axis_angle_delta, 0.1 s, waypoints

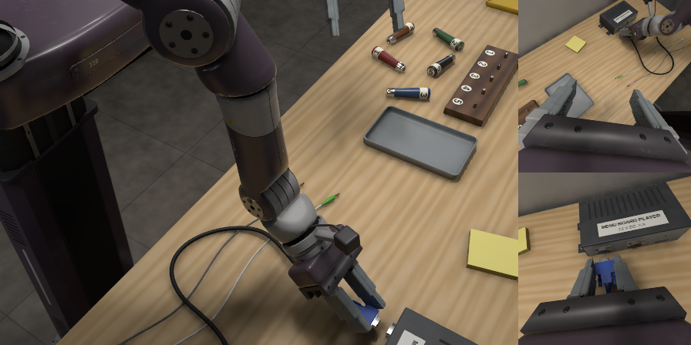R 534 -74 41, 74 -9 -66, -12 -99 0, 33. L 373 288 257, 42 -54 -73, -83 -56 -6, 94. Camera 587 -505 733, -32 62 -71, 89 46 0

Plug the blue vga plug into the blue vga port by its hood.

right position: 0.0 -0.2 0.1; rotation: -0.02 -0.16 0.99 0.8; gripper: 0.0
left position: 0.1 0.1 0.0; rotation: 0.93 -0.33 -0.14 0.1
